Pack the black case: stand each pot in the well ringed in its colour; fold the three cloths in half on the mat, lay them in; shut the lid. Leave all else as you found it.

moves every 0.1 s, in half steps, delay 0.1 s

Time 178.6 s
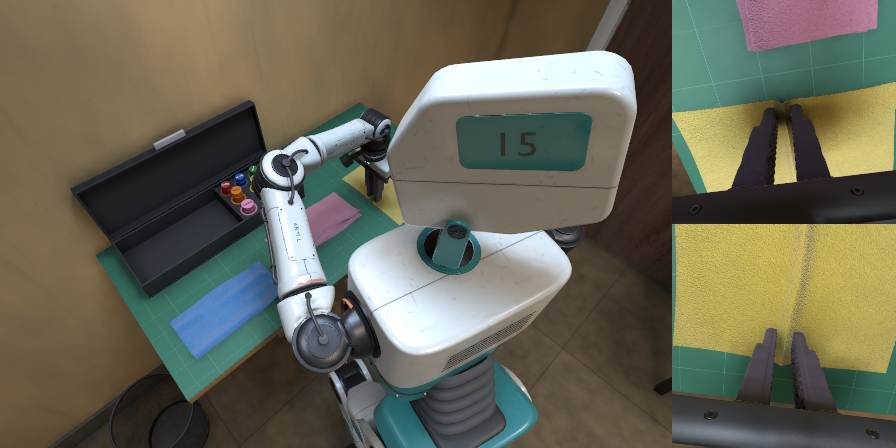C552 R565715472494600494434500575017e631647432 L527715438506600506434500575016e474634379

L501504502500500500497
hold
hold
R499504498498500501497
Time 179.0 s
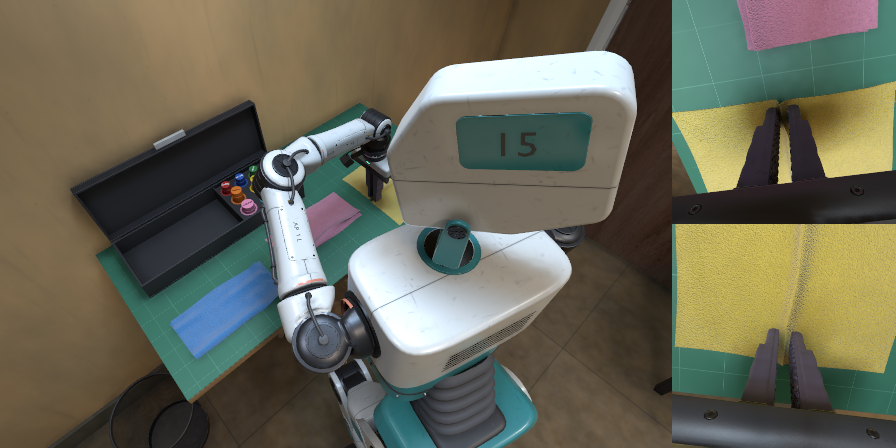C552 R565715472494600495434500575012e631647432 L527715438506600506433499575011e474634379

R499504498498500501505 L500504500499500498497
L501504502499500498507
hold
hold
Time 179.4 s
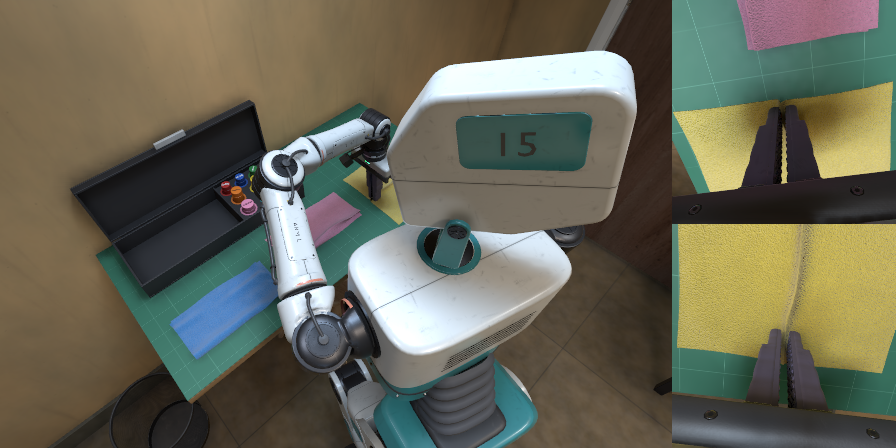C552 R565715472493600494434500575008e631647432 L527715438507600506433500575006e474635379

R499504498500500500490 L500504500500502500495
hold
L501502502500500500500
hold
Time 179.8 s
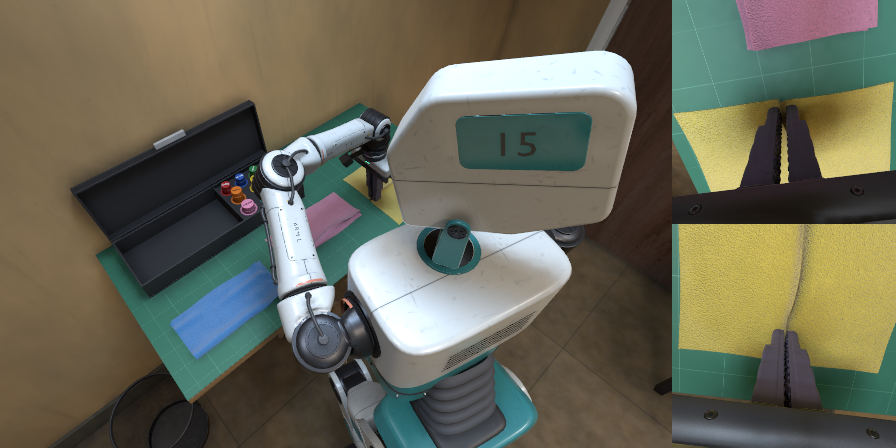C552 R565715472493600495434499575002e631647432 L527715438507600506434500575007e474635379

hold
hold
R499504498
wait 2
R499498498 L500498500
R499494498 L500494500
R498488501498500501500 L501488502
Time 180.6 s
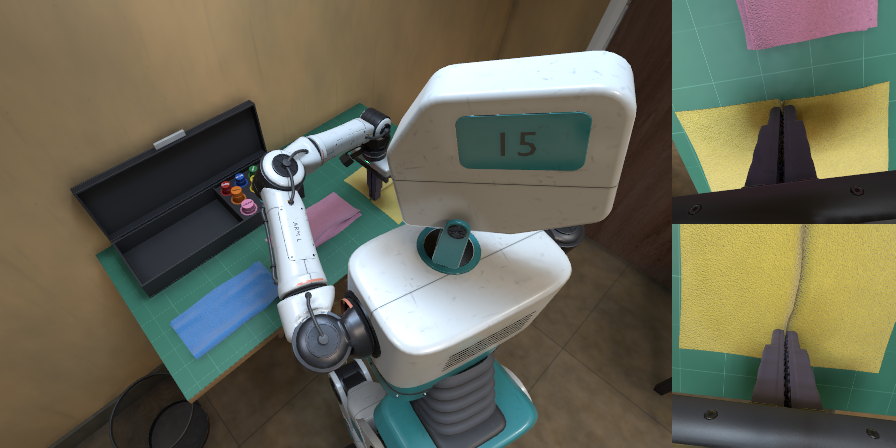C552 R565715472494600495434500575002e631647432 L527715438507600506434500575002e474635379

R498482501 L499482503502500499500
R499476503499500503500 L499474503
R497468503502500506500 L497466503504500501500
R494456506502500506500 L494458506505500502500
